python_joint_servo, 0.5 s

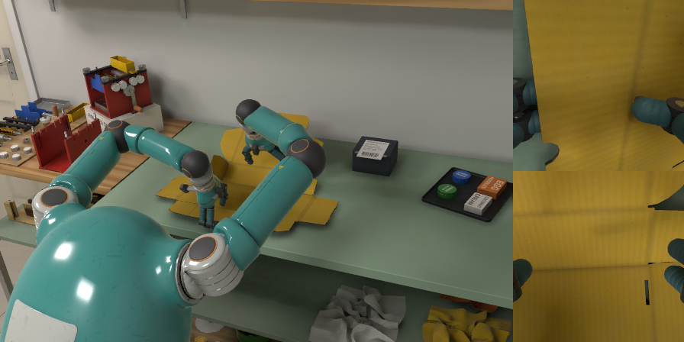R joints 138 48 -89 82 -91 75 -33, 659 -40 94, 44 5 -90, 14 -99 2, 106, tips 0 -62 146, 12 61 146, -12 61 147. L joints 124 45 -74 121 -103 97 110, 464 18 13, 40 6 -92, 91 13 40, 47, tips 0 32 129, 12 -32 131, -12 -32 131. Torso joints 328. Base. Camera -651 -838 942, 73 47 -49, 51 -86 -7
right.servo_j([2.408, 0.837, -1.552, 1.428, -1.592, 1.309, -0.574])
right.gripper.move(0.106)
right.move_thumb(0.000, -0.062, 0.146)
right.move_index(0.012, 0.061, 0.146)
right.move_middle(-0.012, 0.061, 0.147)
left.servo_j([2.170, 0.783, -1.299, 2.105, -1.797, 1.697, 1.926])
left.gripper.move(0.047)
left.move_thumb(0.000, 0.032, 0.129)
left.move_index(0.012, -0.032, 0.131)
left.move_middle(-0.012, -0.032, 0.131)
torso.move(0.328)
base.move(0.000, 0.000, 0.000)

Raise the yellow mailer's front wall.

right.servo_j([2.335, 0.948, -1.576, 1.682, -1.628, 1.302, -0.448])
right.move_thumb(0.000, -0.063, 0.145)
right.move_middle(-0.012, 0.061, 0.146)
left.servo_j([2.166, 0.784, -1.306, 2.107, -1.809, 1.696, 1.928])
left.move_middle(-0.012, -0.032, 0.132)
